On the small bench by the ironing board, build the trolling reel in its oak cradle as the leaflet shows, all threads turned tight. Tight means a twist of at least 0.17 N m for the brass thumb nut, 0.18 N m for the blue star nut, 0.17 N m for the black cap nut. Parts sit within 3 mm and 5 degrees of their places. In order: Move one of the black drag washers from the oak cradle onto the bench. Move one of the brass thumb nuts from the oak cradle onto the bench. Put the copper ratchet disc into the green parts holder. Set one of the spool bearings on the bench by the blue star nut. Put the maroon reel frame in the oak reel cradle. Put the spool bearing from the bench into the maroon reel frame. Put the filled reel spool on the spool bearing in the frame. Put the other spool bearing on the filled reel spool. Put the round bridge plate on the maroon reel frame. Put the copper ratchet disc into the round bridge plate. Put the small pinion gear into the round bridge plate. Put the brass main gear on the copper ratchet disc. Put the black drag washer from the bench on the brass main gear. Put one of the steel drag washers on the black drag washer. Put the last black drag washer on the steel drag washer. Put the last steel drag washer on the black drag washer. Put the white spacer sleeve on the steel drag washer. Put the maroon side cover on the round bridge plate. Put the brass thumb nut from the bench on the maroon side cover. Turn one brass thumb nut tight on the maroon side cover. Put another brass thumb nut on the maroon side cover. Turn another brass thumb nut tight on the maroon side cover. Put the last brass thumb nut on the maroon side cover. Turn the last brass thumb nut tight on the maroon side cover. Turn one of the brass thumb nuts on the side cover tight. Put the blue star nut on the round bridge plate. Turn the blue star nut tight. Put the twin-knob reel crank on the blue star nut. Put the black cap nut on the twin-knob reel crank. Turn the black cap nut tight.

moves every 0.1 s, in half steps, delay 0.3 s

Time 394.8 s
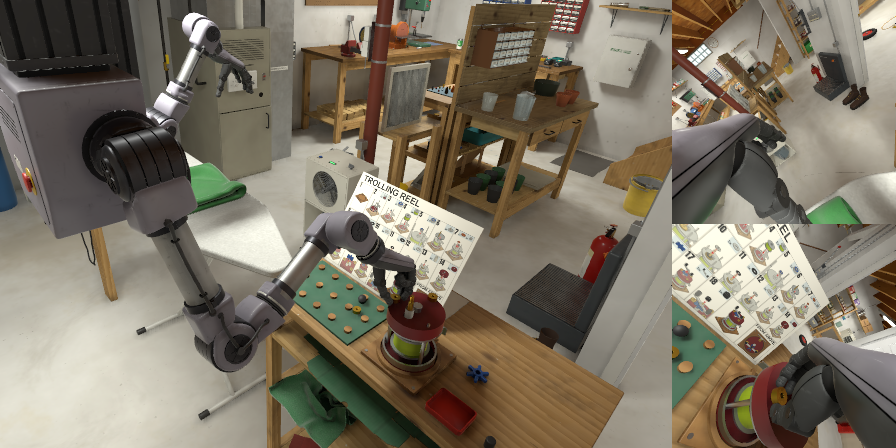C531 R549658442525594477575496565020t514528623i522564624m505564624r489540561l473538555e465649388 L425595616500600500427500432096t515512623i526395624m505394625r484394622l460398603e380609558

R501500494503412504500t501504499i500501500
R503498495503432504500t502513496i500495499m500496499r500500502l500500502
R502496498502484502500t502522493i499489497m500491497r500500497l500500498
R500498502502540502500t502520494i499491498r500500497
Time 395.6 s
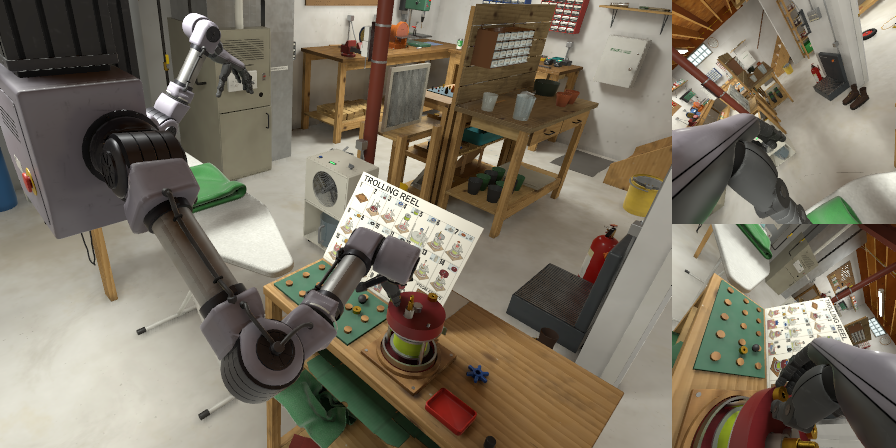C531 R548659441532594507491496599015t515533623i522563625m505563624r489540563l473538557e486616352 L425595616500600500427500432096t515512623i526395624m505394625r484394622l460398603e380609558

R507498507498618498500t501507498i500497499m500498499r500501497l500501498
R507498505498622500500m500499500l500501498
R507498505498624500500t500507498i500499499m500501500r500501498l500501498
R507498505496626501500t500506499r500501499
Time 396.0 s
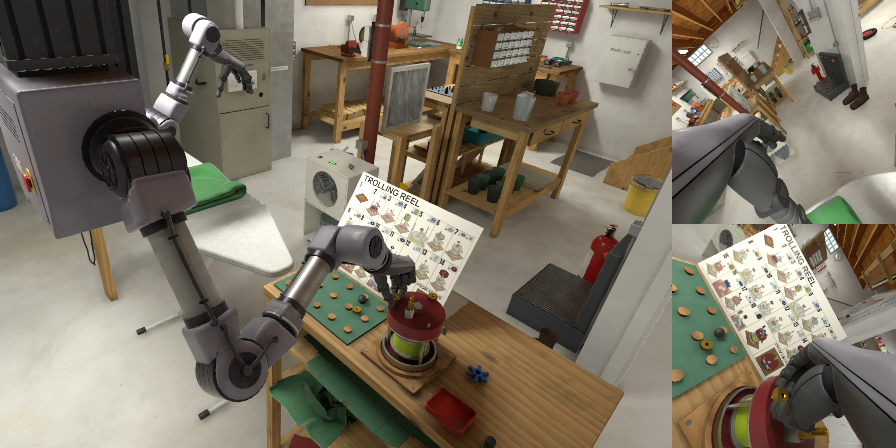C531 R548658442529595486559494581016t515531624i522562625m505562624r489540560l473538554e470643374 L425595616500600500427500432096t515512623i526395624m505394625r484394622l460398603e379610558

R507498503496614499500t500503499i500499500
R506498501496594499500t501500500i500499500m500499500r500500501l500500501
R504498499498564498500t501499500i500500501m500499500r500499501
R504498501498532500500i500501500m500500499
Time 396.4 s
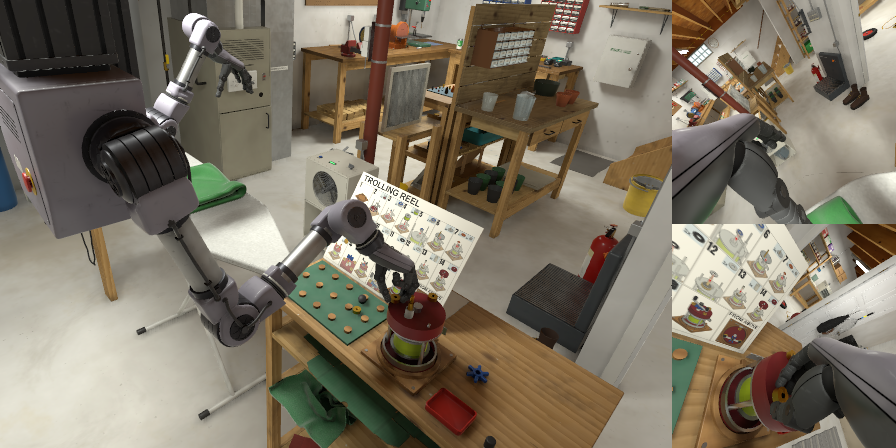C531 R548659442506595469600496507017t515531624i522563625m505563625r488541557l473539552e463650414 L425595616500600500427500432096t515512623i526395624m505394625r484394622l460398603e380610558

Rt500499500m500501500
R500500500t500499500i500502500m500502500
Ri500501500
hold
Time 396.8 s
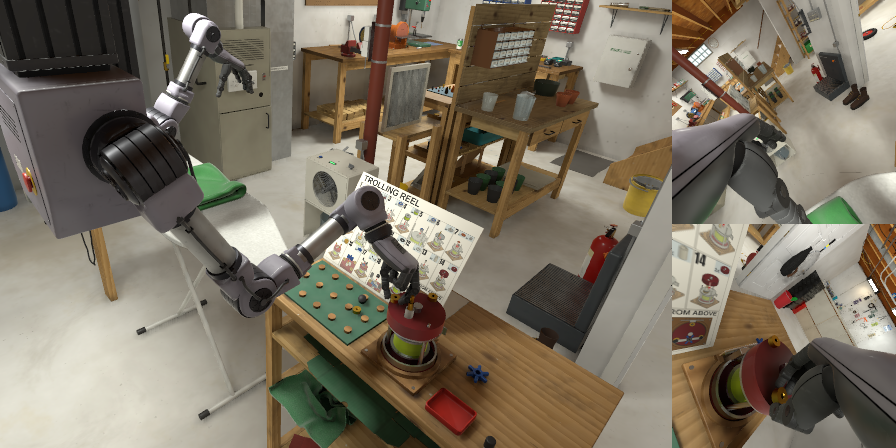C531 R549658443492595469592495460019t515529624i522564625m505563625r488541558l473539553e469646426 L425595616500600500427500432096t515512623i526395624m505394625r484394622l460398603e380610558

Rr500500502l500499501
R498500500500484500500t500499500i500501500m500501500r500499505l500499504
R496500501500456500500r500499506l500499505
R494502499500426500500r500500505
R493502497500400500500i500501500r500500503l500500503
